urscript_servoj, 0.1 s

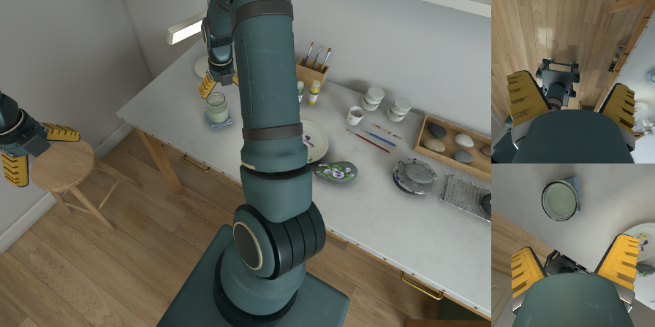R joints 29 27 -20 101 -8 40 0, 413 -542 931, 1 0 -100, -64 -77 -1, 87. L joints -34 46 -3 85 -17 61 42, 537 -90 1046, 0 0 -100, 0 -100 0, 87. Torso joints 110. Camera 44 -58 1492, 26 -44 -86, -86 -51 0
servoj([0.4978, 0.4683, -0.3404, 1.7550, -0.1374, 0.6904, 0.0048]) # right
rq_move(1) # right
servoj([-0.5927, 0.7969, -0.0485, 1.4922, -0.2996, 1.0626, 0.7301]) # left
rq_move(1) # left
set_torso([0.110])

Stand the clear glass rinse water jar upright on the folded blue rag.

servoj([0.4860, 0.3807, -0.3615, 1.8663, -0.1645, 0.6675, 0.0038]) # right
servoj([-0.5933, 0.7964, -0.0485, 1.4931, -0.3000, 1.0616, 0.7307]) # left
